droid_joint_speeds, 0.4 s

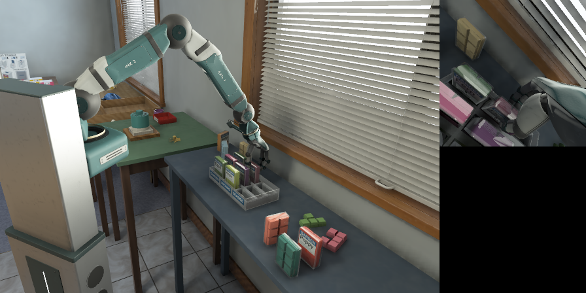R joints 45 51 94 11 -8, 479 -404 86, -21 10 -97, 76 -61 -23, 29, tips 16 24 124, 22 68 125, 4 69 125. Torso joints 777. Base. Camera -582 -727 643, 84 37 -39, 41 -91 2

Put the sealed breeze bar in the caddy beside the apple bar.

[-0.08, -0.18, 0.01, 0.20, -0.30, 0.52, 0.000, -0.022, 0.002, -0.003, 0.025, 0.000, 0.000, 0.025, 0.003, 0.000, 0.000, 0.000, 0.000]
